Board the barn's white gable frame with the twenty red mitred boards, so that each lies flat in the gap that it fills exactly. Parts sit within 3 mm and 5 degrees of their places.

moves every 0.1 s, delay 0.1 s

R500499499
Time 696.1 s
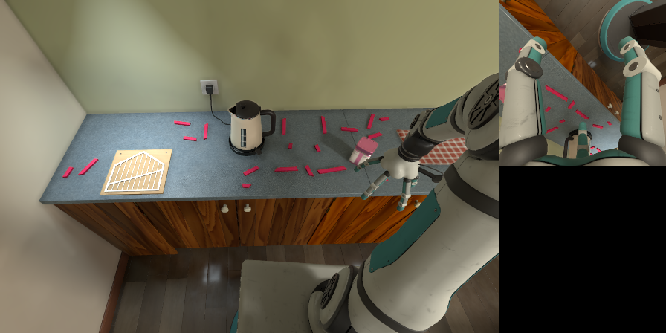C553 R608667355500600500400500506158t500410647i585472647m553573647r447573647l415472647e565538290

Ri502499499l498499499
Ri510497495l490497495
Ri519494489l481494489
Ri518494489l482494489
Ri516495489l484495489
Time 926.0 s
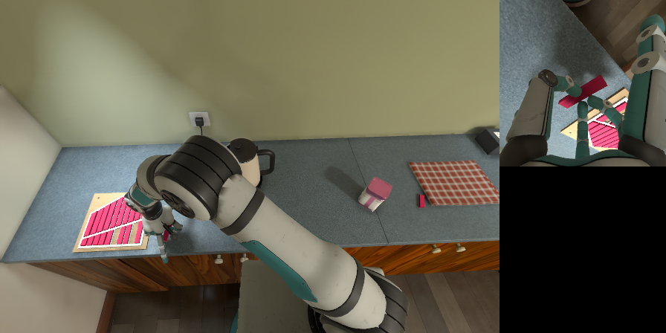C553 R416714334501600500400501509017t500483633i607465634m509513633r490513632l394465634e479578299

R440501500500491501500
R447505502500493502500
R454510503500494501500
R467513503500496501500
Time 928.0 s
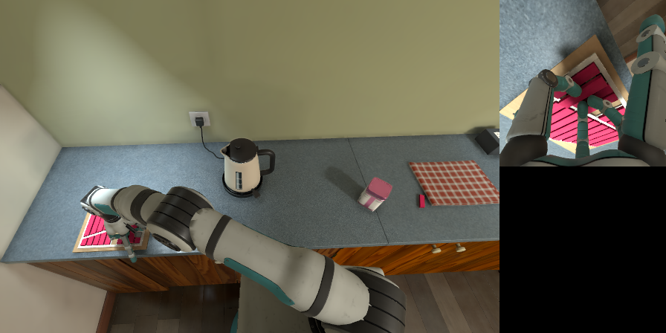C553 R387722335500600500400500495017t500483633i607465634m509513633r490513632l394465634e468607298

R502503499t500501500m500499500
R501502499t500499500m500501500r500501500
Rm501501500r499501500
Rt500498500
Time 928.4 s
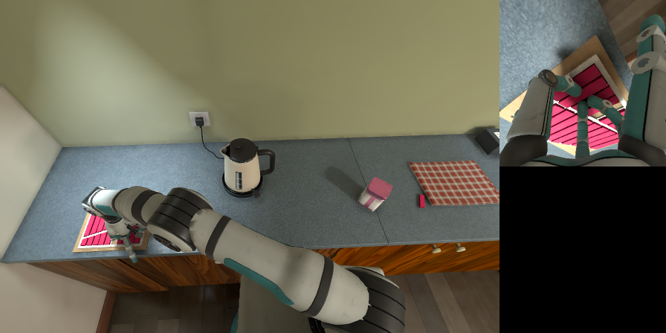C553 R387724335500600500400500495018t500483633i607465634m509514633r490514632l394465634e468608298

Rt500498500i501500499m502502500r499502500l499500499
Rt500496500i502499498m503504500r498504500l498499498
Ri503499498r498503500l497499497
Ri504499497l496499497
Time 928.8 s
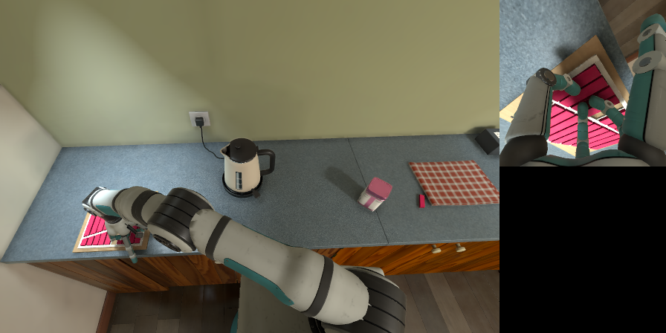C553 R387724335500600500400500495025t500479633i609464633m512517633r488517632l392464633e468608298

R502495499i503499497l496499497
R502488499500501500500i502499498
R507476500500503500500i501500499l499500499
R516462501500507500500i504499496l499500499
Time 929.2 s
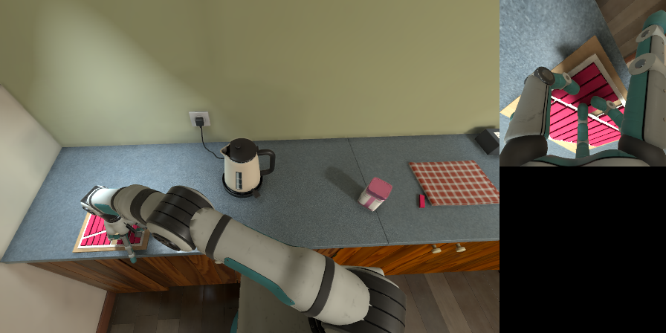C553 R389719335500600500400500498027t500478633i610464632m512518633r487517632l388463630e469603298

R527454502500510500500i504499496
R541455504500513500500
R552462505500515499500
R558470506500516499500
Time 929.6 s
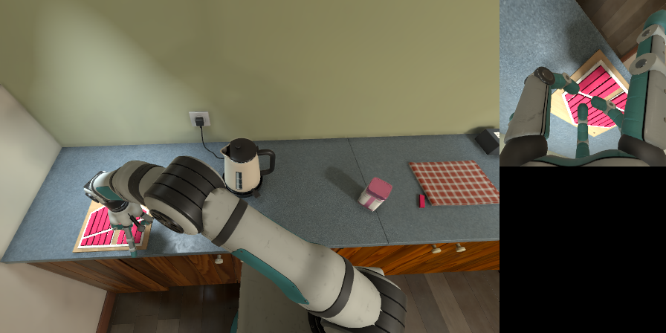C553 R404701337499600501401499516027t500478633i611464631m512518633r487517632l387463629e478578298

R560477506499517499500
R562482506499518499500
R564485506500519499500
R564488506500519499500
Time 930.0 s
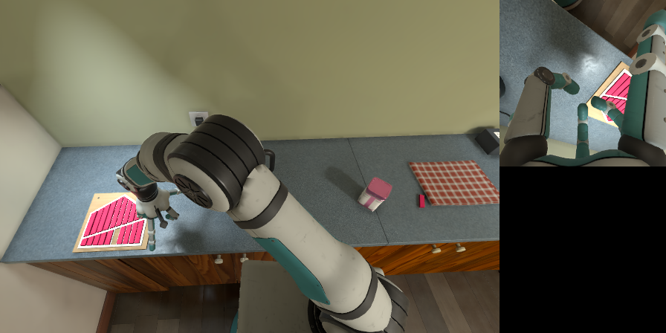C553 R431693340500600500409499542027t500478633i611464631m512518633r487517632l387463629e493560298

R564491506500520499500
R565493506500521499500
R565495506500521499500
R564496506500522500500
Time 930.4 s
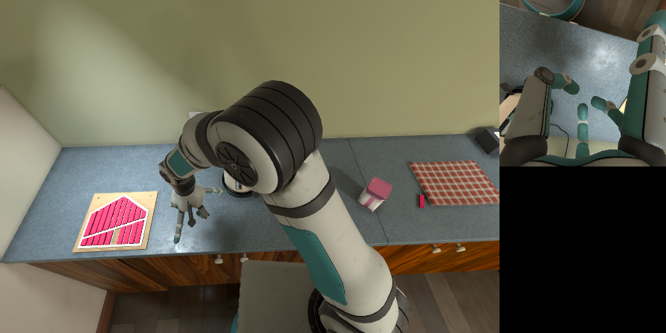C553 R458690343500600500426500567027t500478633i611464631m512518633r487517632l387463629e507549298

R564497506500522500500
R565498506500523499500
R565499506500523499500
R564499506500523499500
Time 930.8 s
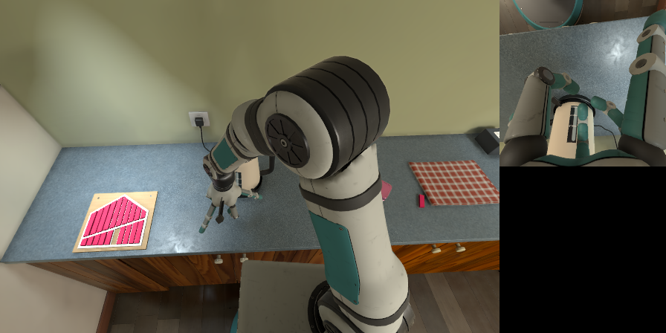C553 R486689346500600500453500589027t500478633i611464631m512518633r487517632l387463629e521543298

R564499506501524499500
R565499506501524499500
R565499506500524499500
R565499506500524499500
